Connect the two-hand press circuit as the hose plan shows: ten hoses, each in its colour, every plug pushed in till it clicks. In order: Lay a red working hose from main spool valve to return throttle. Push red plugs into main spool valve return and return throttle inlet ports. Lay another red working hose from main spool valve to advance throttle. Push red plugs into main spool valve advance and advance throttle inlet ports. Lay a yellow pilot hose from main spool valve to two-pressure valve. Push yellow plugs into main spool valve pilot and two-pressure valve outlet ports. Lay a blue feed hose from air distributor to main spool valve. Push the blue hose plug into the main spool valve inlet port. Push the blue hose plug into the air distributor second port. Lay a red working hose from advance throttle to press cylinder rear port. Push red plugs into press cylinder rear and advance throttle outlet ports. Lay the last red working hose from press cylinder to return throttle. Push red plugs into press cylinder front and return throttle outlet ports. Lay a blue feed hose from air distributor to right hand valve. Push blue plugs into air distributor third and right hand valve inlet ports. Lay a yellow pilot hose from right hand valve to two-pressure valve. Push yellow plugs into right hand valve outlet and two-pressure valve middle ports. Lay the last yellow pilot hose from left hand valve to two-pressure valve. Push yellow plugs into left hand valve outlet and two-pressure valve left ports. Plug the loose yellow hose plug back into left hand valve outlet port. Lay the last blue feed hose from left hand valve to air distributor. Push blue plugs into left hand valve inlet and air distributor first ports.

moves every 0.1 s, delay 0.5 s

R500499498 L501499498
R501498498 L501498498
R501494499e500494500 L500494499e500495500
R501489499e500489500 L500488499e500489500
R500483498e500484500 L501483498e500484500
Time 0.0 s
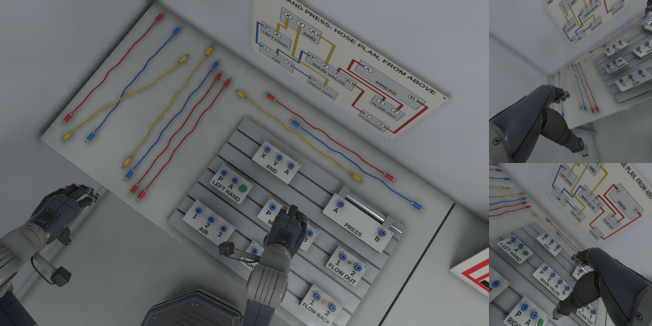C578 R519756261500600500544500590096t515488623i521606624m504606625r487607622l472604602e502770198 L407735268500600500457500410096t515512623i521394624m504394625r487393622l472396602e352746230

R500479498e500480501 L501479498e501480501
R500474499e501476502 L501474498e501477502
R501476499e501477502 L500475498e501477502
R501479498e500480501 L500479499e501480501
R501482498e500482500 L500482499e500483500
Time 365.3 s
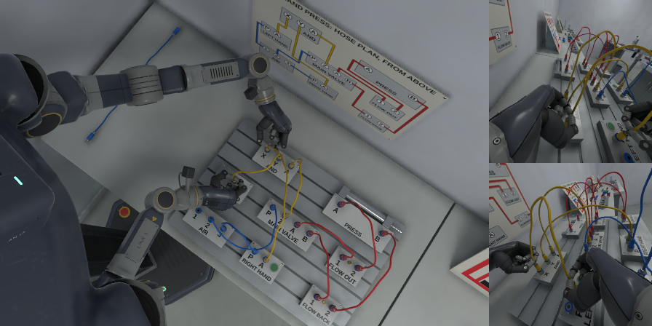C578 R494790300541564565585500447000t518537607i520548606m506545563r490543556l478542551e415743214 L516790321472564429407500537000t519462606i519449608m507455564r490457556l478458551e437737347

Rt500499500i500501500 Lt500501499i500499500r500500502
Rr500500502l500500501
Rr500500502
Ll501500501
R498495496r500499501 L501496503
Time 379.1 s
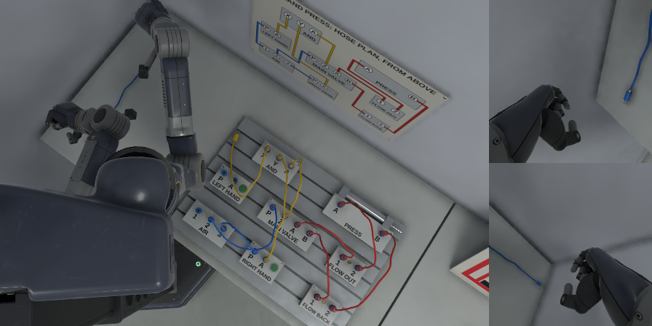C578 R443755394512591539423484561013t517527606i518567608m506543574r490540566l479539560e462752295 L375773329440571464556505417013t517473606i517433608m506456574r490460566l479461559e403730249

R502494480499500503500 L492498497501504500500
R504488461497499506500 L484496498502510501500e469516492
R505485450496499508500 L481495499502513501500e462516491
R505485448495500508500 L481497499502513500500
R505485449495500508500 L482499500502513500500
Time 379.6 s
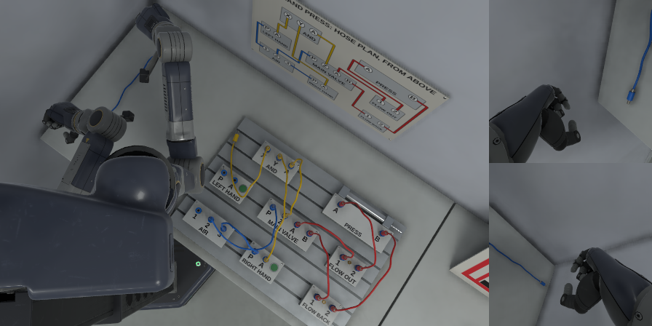C578 R443756393512592538423485562013t517527606i518567608m506543574r490540566l479539560e462752295 L374773329440571464555504416013t517473606i517433608m506456574r490460566l479461559e390741252

R505486450495499509500 L483499501502513500500
R505487453494499509500 L485499502502513500500
R505488457494499508500 L487499501502512501500
R504490463495499507500 L489500500502511501500
R504492470496499506500 L489500500502508501500
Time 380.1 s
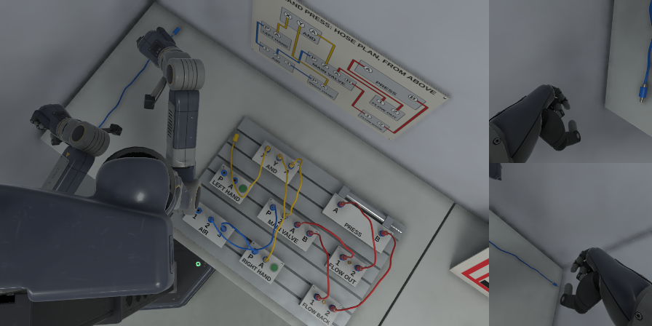C578 R445748367498595532425478563013t517527606i518567608m506543574r490540566l479539560e459754280 L365772329433572482534508406013t517473606i517433608m506456574r490460566l479461559e368750248

R502494482497499504500 L492500499501505501500
R500498493
hold
R500500500
hold
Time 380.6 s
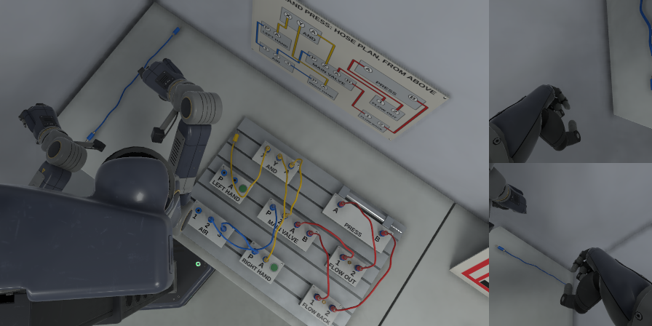C578 R447742346484596524428472563013t517527606i518567608m506543574r490540566l479539560e454754272 L357772331430571499514512402013t517473606i517433608m506456574r490460566l479461559e359748238

R500499499 L500499499
hold
R501499499
hold
R500500499
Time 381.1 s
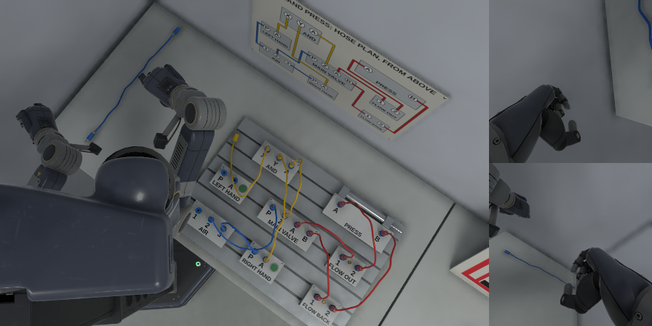C578 R447742344483596522428472563013t517527606i518567608m506543574r490540566l479539560e454754272 L357772331429571500512512401013t517473606i517433608m506456574r490460566l479461559e359747236

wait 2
Le496502502
L499500499e488505508
Le483507512
Le482506513
Le484505513
Le486504512
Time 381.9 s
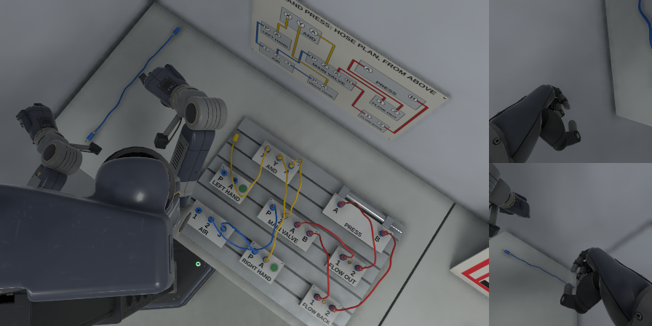C578 R448742344483596522428472563013t517527606i518567608m506543574r490540566l479539560e454754272 L357772331429571500512512401013t517473606i517433608m506456574r490460566l479461559e358747237

Le487504512
Le488503511
hold
hold
hold
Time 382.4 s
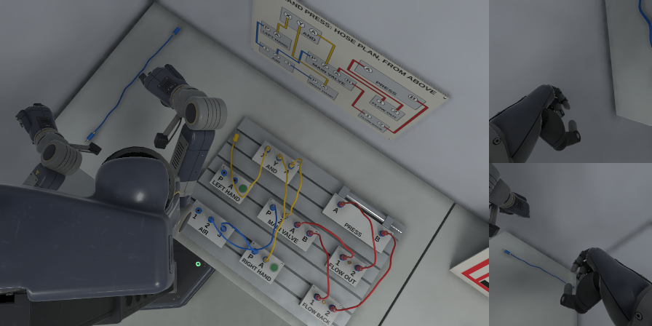C578 R448742344483596522428472563013t517527606i518567608m506543574r490540566l479539560e454754272 L357772331429571501512512401013t517473606i517433608m506456574r490460566l479461559e349750243

B498498497
B492493487
B483487472
B474481457
B466476446
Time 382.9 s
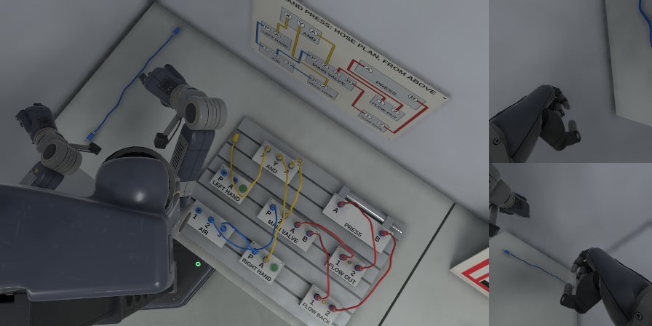C578 R448742344483596522428472563013t517527606i518567608m506543574r490540566l479539560e454754272 L357772331429571500512512401013t517473606i517433608m506456574r490460566l479461559e346751246

B461472438
B458469432
B456469430
B457470431
B460471435
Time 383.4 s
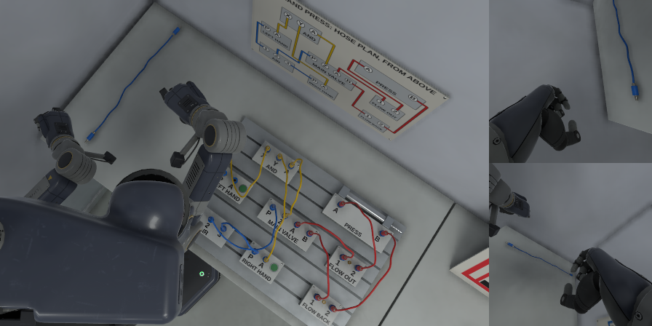C578 R467742328486596524436473572013t517527606i518567608m506543574r490540566l479539560e464754255 L375772326430571509499512401013t517473606i517433608m506456574r490460566l479461559e354751242

B465474443
B471479454
B479485466
B488491480
hold
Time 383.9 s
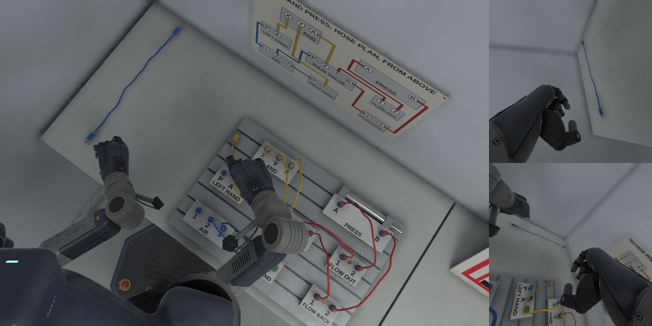C578 R502742284492596527457472586013t517527606i518567608m506543574r490540566l479539560e480754216 L413771307435571527473512404013t517473606i517433608m506456574r490460566l479461559e371751232

hold
hold
hold
hold
hold
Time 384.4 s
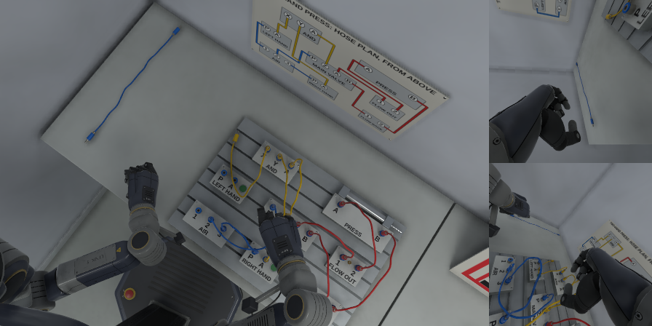C578 R512742263495596528467472590013t517527606i518567608m506543574r490540566l479539560e483754198 L427771296438571535463513408013t517473606i517433608m506456574r490460566l479461559e376751226

hold
hold
hold
R491498498499500506500 L506500503500505500500
R481497495498499512500 L514500506499511501500
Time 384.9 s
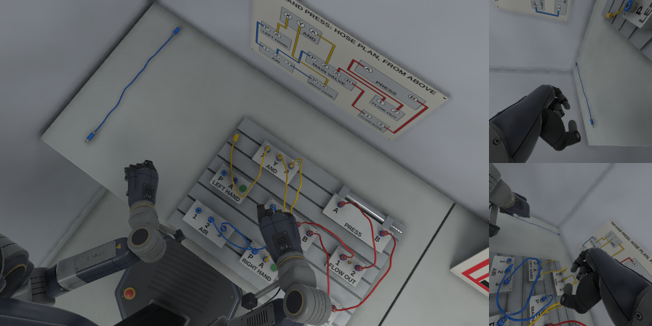C578 R512742264495596528467472590013t517527606i518567608m506543574r490540566l479539560e483754198 L426772297438571534463512408013t517473606i517433608m506456574r490460566l479461559e376751227

R475496493497499515500 L520500508499515501500
R470495493496499517500 L523500510499517501500
R465495493496499519500 L526500512499518501500
R463495493496499519500 L529500514499518500500
R461495492496499518500 L530500515499518500500
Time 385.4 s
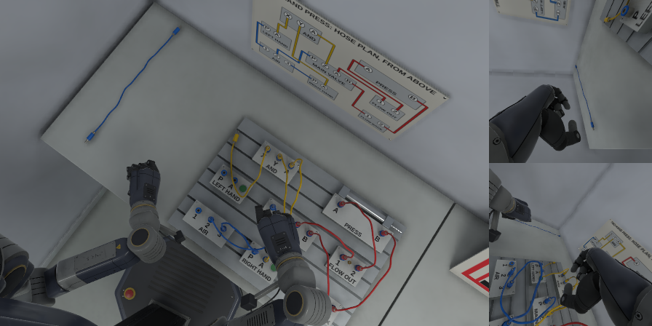C578 R508741264487596526469471591013t517527606i518567608m506543574r490540566l479539560e483754198 L430772299441571538456511411013t517473606i517433608m506456574r490460566l479461559e377751227

R461494491497499518500 L531500515499518501500
R462495491497499519500 L531500515499518501500
R461496492496499519500 L531500515499518500500
R461495492496499518500 L531500515499518500500
R461495491497499518500 L530500516499518500500
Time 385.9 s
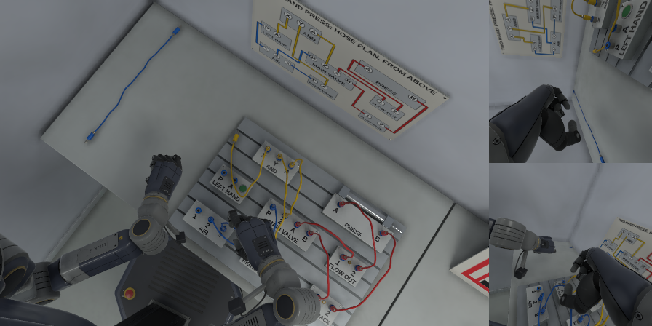C578 R488739260455587518478469592013t517527606i518567608m506543574r490540566l479539560e474753192 L446772307455571555429508430013t517473606i517433608m506456574r490460566l479461559e379752232

R461497491497499518500 L530500516499518501500
R461500491497499518500e474474468 L530500516499518501500
R462506491496499518500e480472464 L531501516499518500500
R464514491496499519500e487472464 L531503515499518500500
R472525491497499519500e491478475 L530506515499518501500
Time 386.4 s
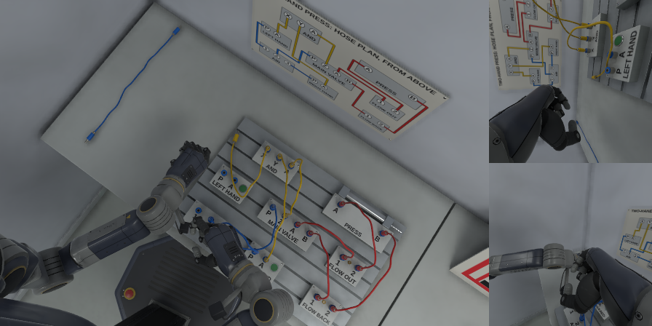C578 R466735255426567512488469594013t517527606i518567608m506543574r490540566l479539560e458746180 L464773316474571565409505459013t517473606i517433608m506456574r490460566l479461559e385754240

R482535492497499518500e493488491 L529510515498518501500
R492540494496499518500 L526515514498518501500
R499542496496499518500 L521520512499518501500
R503539497496499517500 L515523508499518501500
R504535498496499517500 L508524505498517500500
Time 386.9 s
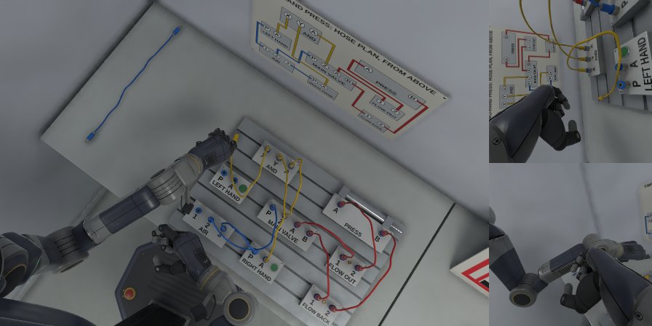C578 R445740250407537506496473596013t517527606i518567608m506543574r490540566l479539560e448732163 L482774325495572569400502491013t517473606i517433608m506456574r490460566l479461559e393754253

R504530498497499514500 L503523503499513500500
R503526497498499510500 L500521501500509500500
R502522498 L500519499
R502517499500500501500 L500516499
R501510498 L500509499
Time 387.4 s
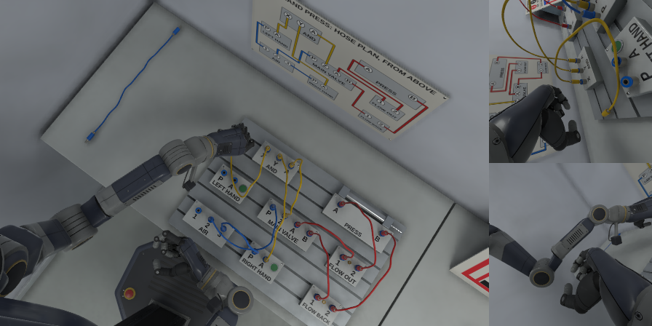C578 R444761249400503503503480598013t517527606i518567608m506543574r490540566l479539560e451737167 L494785331517574565403500525013t517473606i517433608m506456574r490460566l479461559e396751265

hold
hold
L499499499
hold
hold
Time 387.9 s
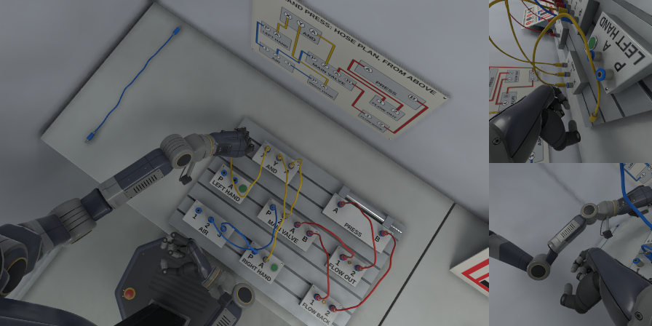C578 R445771248400493503504482598013t517527606i518567608m506543574r490540566l479539560e455741172 L494795332522574564405500532013t517473606i517433608m506456574r490460566l479461559e396751267

hold
hold
L500499499
L501499499
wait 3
L498508500499499500500t500499500i500502500
L496517502499498500500t500495499i500505498m500500498r500500498l500499499
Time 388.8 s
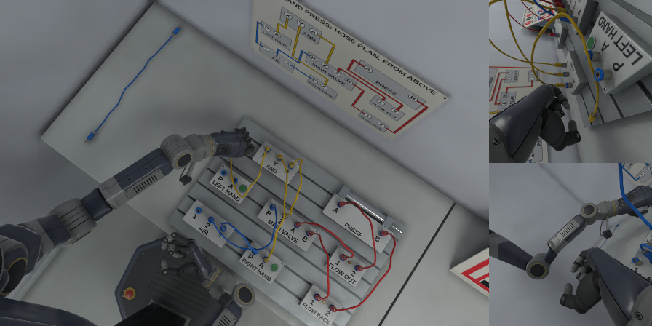C578 R445771248400494503504482598013t517527606i518567608m506543574r490540566l479539560e455741171 L494795332522574564405500532013t517473606i517433608m506456574r490460566l479461559e396751267

L496523503500497500500t500498500i500502499m500501500r500500499l500499500
L497524502501496500500t501495498i501504498m500500498r500500498l500500499
L498520501t500502501i500499501m500500501r500500501l500500501
L499515500t500502501
L499508499
hold
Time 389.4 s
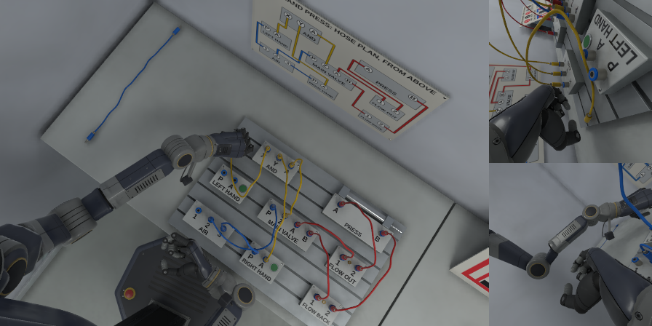C578 R445771248400494503504482598013t517527606i518567608m506543574r490540566l479539560e455741171 L493800333520575563405500530009t517470606i518436607m506456573r490460565l479461559e396751267

hold
hold
Lt500496500i500504500
Lt500495500i500505500
hold
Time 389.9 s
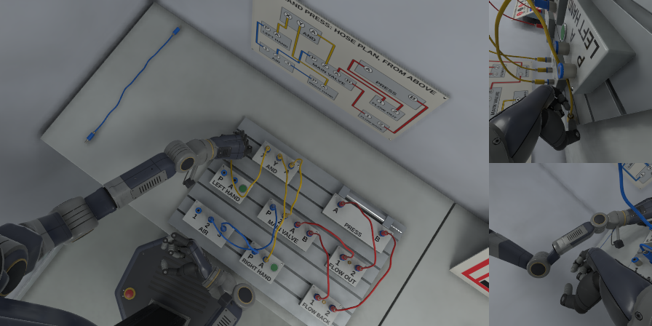C578 R445771248400494503504482598013t517527606i518567608m506543574r490540566l479539560e455741171 L493808333518574564404500527010t518471606i518435608m506457574r490460566l478461560e397750268

Lt500497500i501505500
Li501505500
Lt500501500i500502500
Lt500499498i500502498r500500499l501500499
Lt501495496i501505496m500500497r500500497l501500497
Lt501492495i501507495
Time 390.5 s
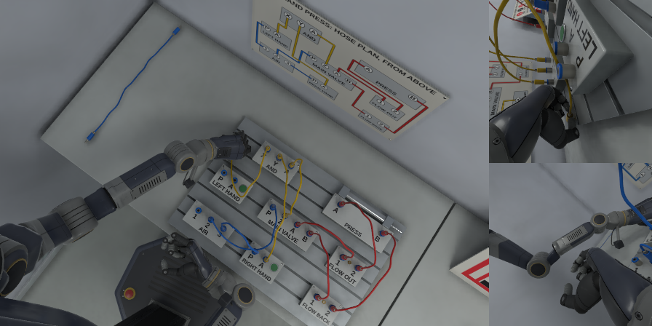C578 R445771248400494503504482598013t517527606i518567608m506543574r490540566l479539560e455741171 L493808333518574564404500527004t518467606i518440608m506457574r490460566l478461560e397750267

Lt501493497m500500497r500500497
L500499499t501492497i502509496m500500497r500500497l500500498
Lm500500497l500500498
Lm500500497r500500497l500499498
Lt500491496m500500497r500500497l501499498
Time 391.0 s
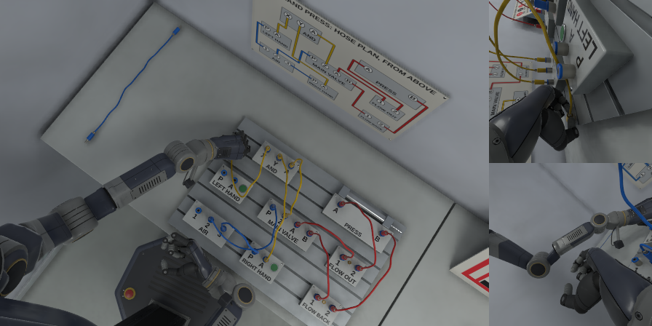C578 R445771248400494503504482598013t517527606i518567608m506543574r490540566l479539560e455741172 L493808333518574564404500527002t518466605i519442607m506457572r490460564l479461558e397750267

hold
Li501509495m500500497r500499498l500499498
hold
hold
L499490499m500499498r499499498l500499498
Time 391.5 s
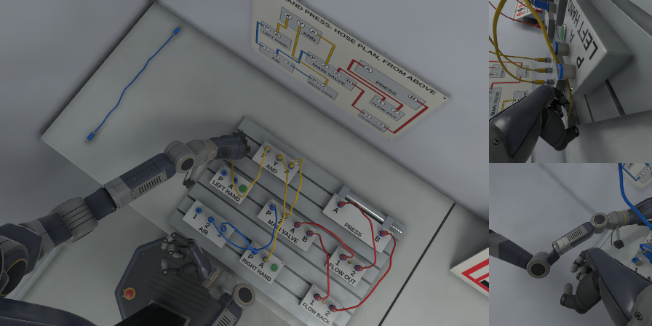C578 R445771248400494503504482598013t517527606i518567608m506543574r490540566l479539560e455741171 L493808333518574564404500527001t518466606i519443608m506456568r490460560l479460555e397750267

L499480498499500500500
R501500499 L497477497497499499500
L495478497494497498500r500498499
R501500500501501499500 L495480496489494498500
L495482497486492497500
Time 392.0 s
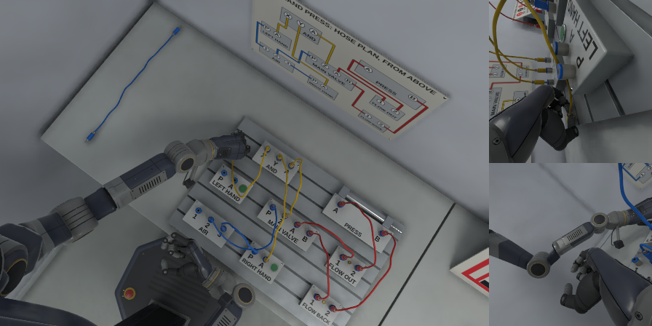C578 R445771248400494503504482598013t517527606i518567608m506543574r490540566l479539560e455741172 L493808333518574564404500527001t518466606i519442608m506456564r490459558l479459552e397751267

R501499499 L495482497485492496500
R501499499501501499500 L493482496484492496500
L492481495484492496500
R500500499501501499500 L492481495484492496500
R501500498501502499500 L493482494484492496500
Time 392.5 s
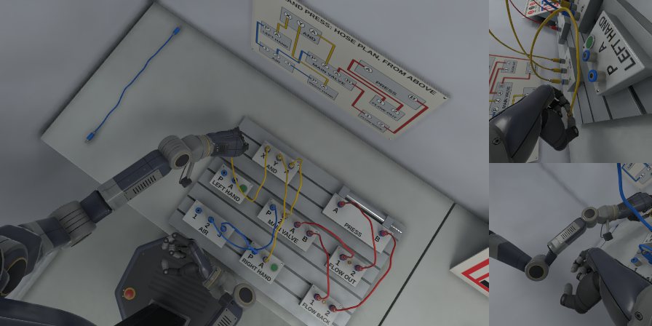C578 R446771248400495503504481598013t517527606i518567608m506543574r490540566l479539560e455741172 L491797331517582555402506521002t518466606i519442608m506455563r490457555l478458551e396751265

R501500499502502499500 L493483493484492496500
R501500499502501499500 L493484491484492497500
R501500499501501498500 L495485490484492497500
R501500499501501498500 L497487488484492496500
R501500499501501499500 L499489486484492496500
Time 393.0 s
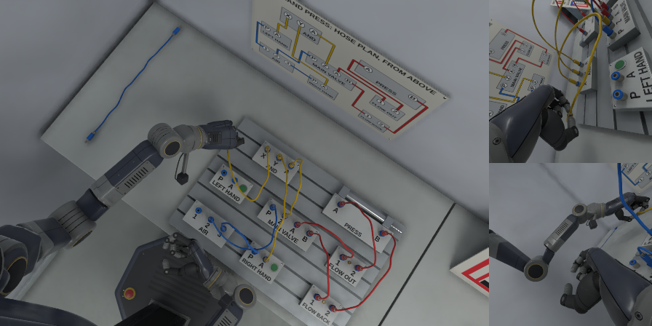C578 R446771248400496505506480598013t517527606i518567608m506543574r490540566l479539560e454741171 L487787328517593531402518502002t518466606i519442608m506455563r490457555l478458551e395751265

R501500499501502499500 L501492484484492496500
R501500499502502499500 L503494483484491496500
R501499499502501499500 L504497482484492496500
R501499499501501499500 L506500483484492496500
R501500499501501499500 L507502485484492496500t501492497
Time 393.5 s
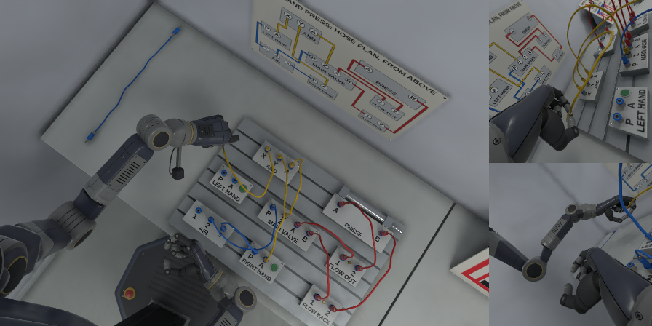C578 R447771248400499508508477597013t517527606i518567608m506543574r490540566l479539560e454741171 L485779322522598504405522480002t518466606i519442608m506455563r490457555l478458551e395752264

R501500499501501499500 L506503485485492496500
R500500499501501499500 L506503485485492496500
R500500499501502499500 L505504486484492496500
R500500499501502499500 L504506488484492496500
R500499499501501499500 L504507489484492496500
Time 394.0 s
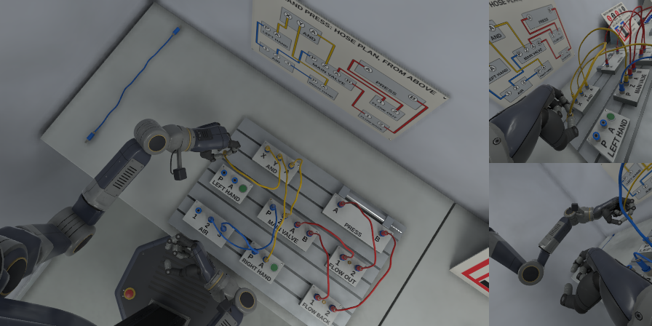C578 R448771248401500510510474596013t517527606i518567608m506543574r490540566l479539560e453740171 L487777312531593478411519458002t518466606i519442608m506455563r490457555l478458551e395753260

R501499499501500499500 L504507490484492496500
R501500499501500499500 L503508491485492496500
L502509492489494497500
R500500499501501500500 L502511493493496498500
L501514495496498499500
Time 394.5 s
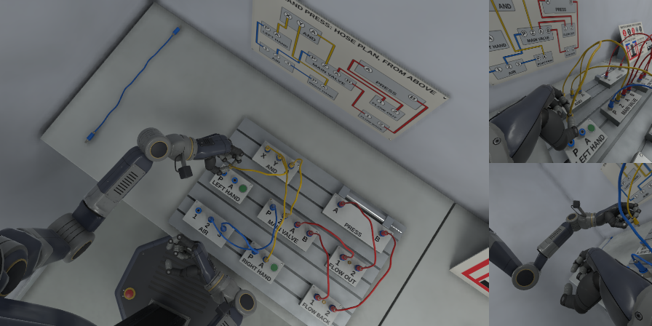C578 R448772248401502513512473595013t517527606i518567608m506543574r490540566l479539560e452740171 L491780304542580457420510440002t518466606i519442608m506455563r490457555l478458551e394753256

L500514497
L500508499
R500500499 L500503499
hold
hold
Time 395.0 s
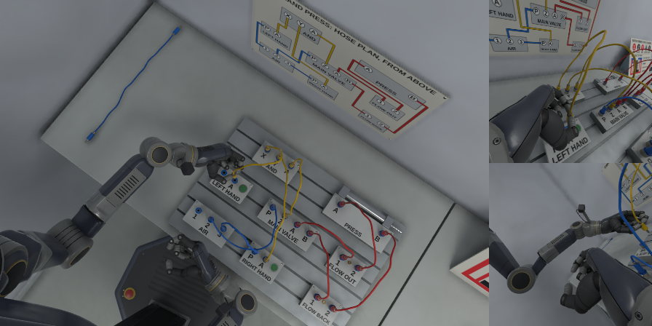C578 R449772248401503514513471595013t517527606i518567608m506543574r490540566l479539560e452740171 L493785300552567446428500431002t518466606i519442608m506455563r490457555l478458551e393754254

hold
hold
hold
hold
R500500498
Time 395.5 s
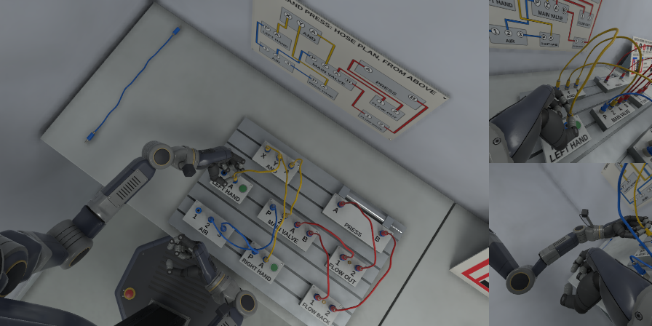C578 R449772248401503514513471595013t517527606i518567608m506543574r490540566l479539560e452740171 L493788299552567446428500431002t518466606i519442608m506455563r490457555l478458551e393754254

hold
Lt502492497i502510494
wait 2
L498502500
L497505500
L498507500
L499507500
L500504499
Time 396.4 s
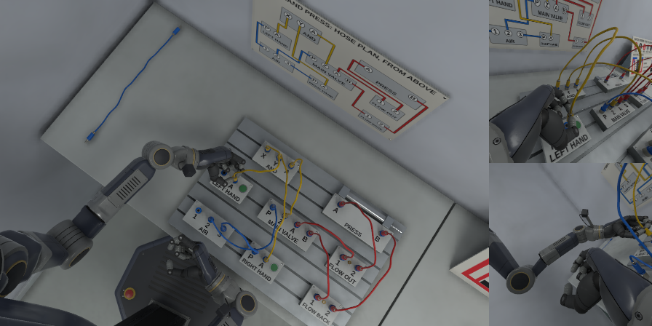C578 R449772248401503514513471595013t517527606i518567608m506543574r490540566l479539560e452740171 L493788299552567446428500431002t519466606i520443608m506455563r490457555l478458551e393754254

hold
hold
hold
hold
hold
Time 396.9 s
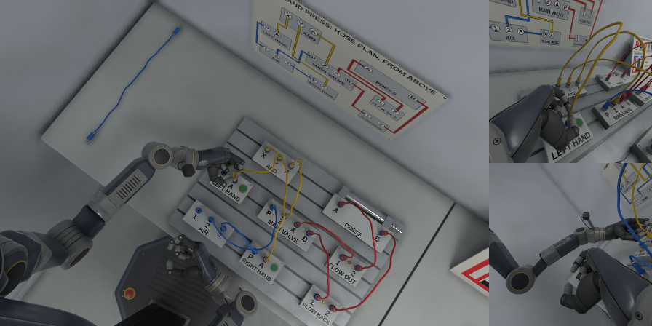C578 R449772248401503514513471595013t517527606i518567608m506543574r490540566l479539560e452740171 L493791300552566446428500430001t519466606i520443608m506455563r490457555l478458551e393754254

L500502498t501486493i501515490m500500501r500500501l500501501
L500504498t502478487i503521483
L499505498t503477486i504522482
L499506497t503475485
L499506497i505523482m500500499r500500499
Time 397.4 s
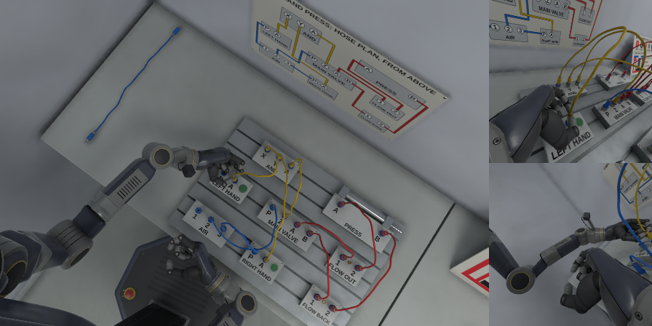C578 R449772248401503514513471595013t517527606i518567608m506543574r490540566l479539560e452740171 L493792300552567446428500431001t519466606i520443608m506455563r490457555l478458551e393754254

Ll500499499
L498506496
hold
hold
hold
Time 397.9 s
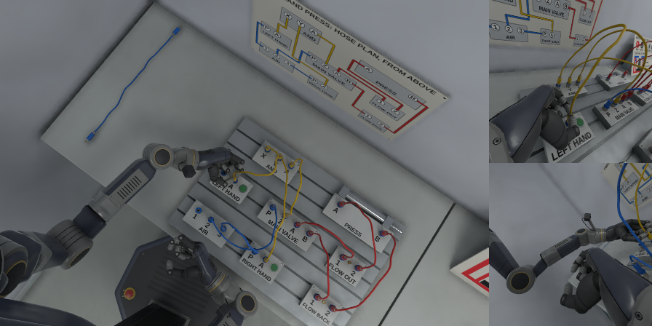C578 R449772248401503514513471595013t517527606i518567608m506543574r490540566l479539560e452740171 L493792300553566447428501430001t521465607i519443607m506455564r490457556l478459551e394754254

hold
L498504495
L498504493
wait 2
L498505494t500476484
L498506494
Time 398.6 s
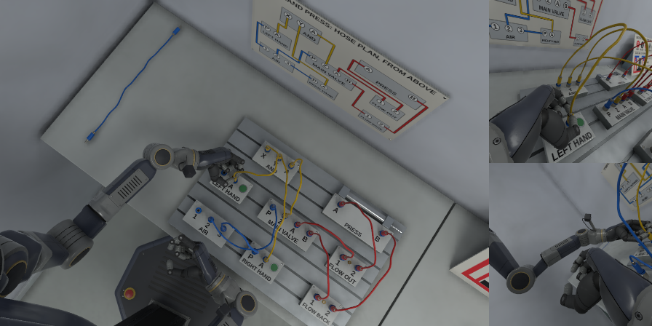C578 R449772248401503514513471595013t517527606i518567608m506543574r490540566l479539560e452740171 L493793300553567447428501430001t521465607i519443608m506455563r490457556l478458551e393754254

L498507494
L498509494
L498510494
L498511494
hold
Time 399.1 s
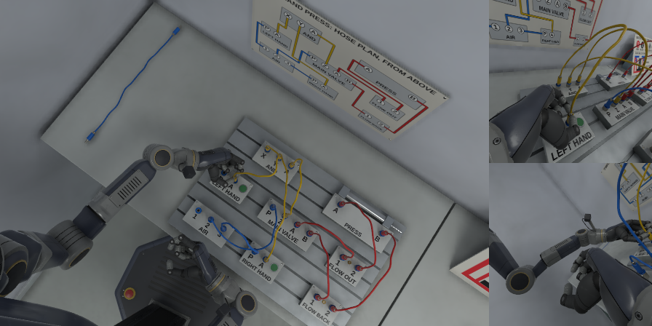C578 R449772248401503514513471595013t517527606i518567608m506543574r490540566l479539560e452740171 L493793300553567447429501430001t521465607i519443608m506455563r490457556l478458551e393754253

hold
L498505494
L498502495
L498502495
L498502495499500501500
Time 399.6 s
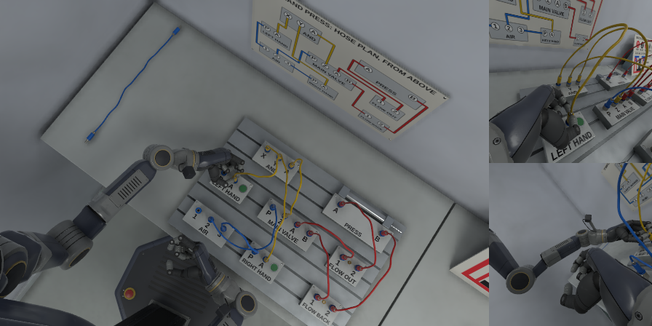C578 R449772248401503514513471595013t517527606i518567608m506543574r490540566l479539560e452740171 L493794300553566447429502430001t522465606i519443607m506455563r490457556l478458551e393754254

hold
hold
hold
L499499499500500500500t499477485i506524481
hold
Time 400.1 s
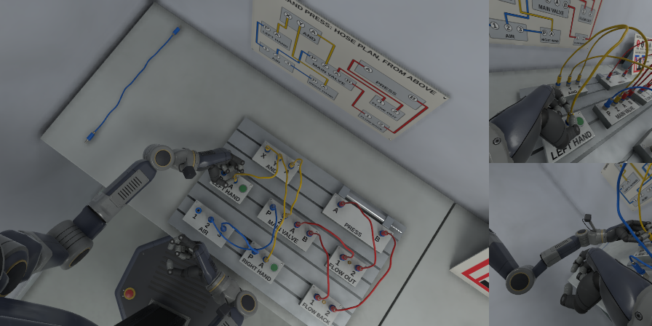C578 R449772248401503514513471595013t517527606i518567608m506543574r490540566l479539560e452740171 L493793300552567447429501430001t521465607i518443608m506455563r490457556l478458551e393754253

hold
L499500499
L499499499500500500500
hold
hold
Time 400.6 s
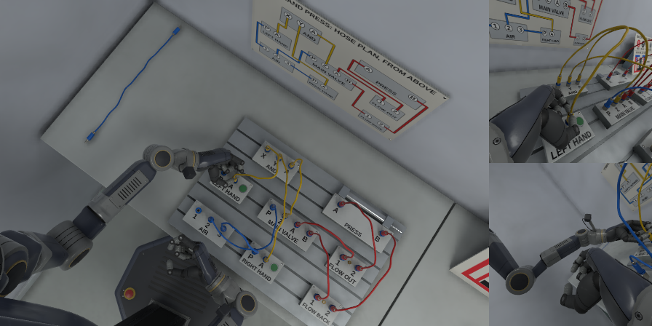C578 R449772248401503514513471595013t517527606i518567608m506543574r490540566l479539560e452740171 L493793300553567447429501430001t520465607i518443609m506455563r490457556l478458551e393754253

hold
Lt500478485i505524481
L499501498t499489494i503513492
L499502497499501501500t500501500i500501500
L499503496t500502500i500499500
